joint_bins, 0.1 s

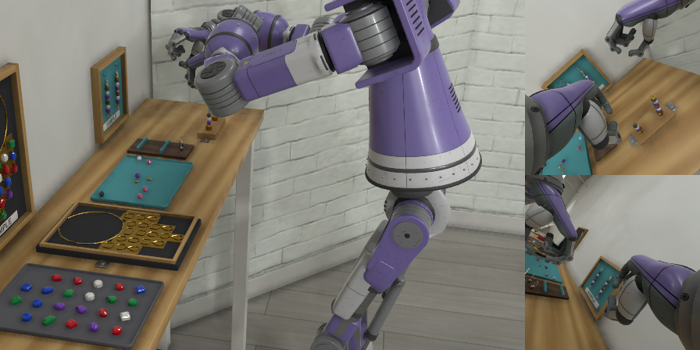R joints 62 27 -27 52 113 -67 -80, 614 -135 155, 26 62 -74, 30 68 67, 8, tips 17 31 106, 18 64 108, 6 43 74, -10 40 66. L joints 74 15 -71 103 28 -98 74, 478 -39 126, 1 0 -100, -100 -3 -1, 8, tips 17 -30 107, 18 -63 108, 7 -43 74, -10 -40 66. Torso joints 519. Base. Camera -265 1495 729, 32 -84 -44, -93 -37 4

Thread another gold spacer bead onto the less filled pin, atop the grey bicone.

128 128 128 128 128 128 128 21 128 128 128 128 128 128 128 128 128 128 128 128 125 141 130 136 130 134 125 22 128 128 128 128 128 128 128 128 128 128 128 128 128 128 128 128
